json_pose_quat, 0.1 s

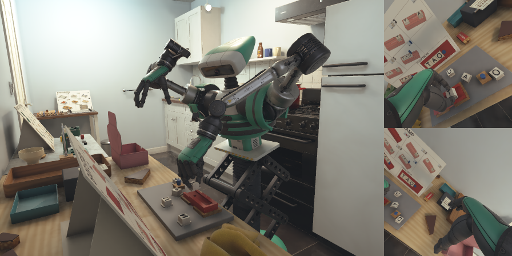R 496 32 290, 0 0 -100, 100 0 0, 96, tips 15 -12 123, 21 106 124, 4 106 125, -13 107 122, -28 104 102. L 520 288 72, -12 2 -99, -99 11 12, 7, tips 15 -32 124, 15 -63 125, 6 -45 63, -10 -43 56, -22 -42 50. Base. Camera 931 864 371, -57 -80 -19, -81 59 -4
{"right": {"position": [0.496, 0.032, 0.290], "rotation": [0.000, -0.707, -0.707, 0.000], "gripper": 0.096, "thumb": [0.015, -0.012, 0.123], "index": [0.021, 0.106, 0.124], "middle": [0.004, 0.106, 0.125], "ring": [-0.013, 0.107, 0.122], "little": [-0.028, 0.104, 0.102]}, "left": {"position": [0.520, 0.288, 0.072], "rotation": [0.036, 0.667, -0.743, -0.048], "gripper": 0.007, "thumb": [0.015, -0.032, 0.124], "index": [0.015, -0.063, 0.125], "middle": [0.006, -0.045, 0.063], "ring": [-0.010, -0.043, 0.056], "little": [-0.022, -0.042, 0.050]}, "base": [0.000, 0.000, 0.000]}

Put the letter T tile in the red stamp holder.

{"right": {"position": [0.496, 0.031, 0.290]}, "left": {"position": [0.521, 0.280, 0.061], "rotation": [0.025, 0.661, -0.749, -0.043], "gripper": 0.000, "thumb": [0.017, -0.052, 0.117], "index": [0.019, -0.044, 0.118], "ring": [-0.010, -0.044, 0.056], "little": [-0.021, -0.042, 0.050]}}
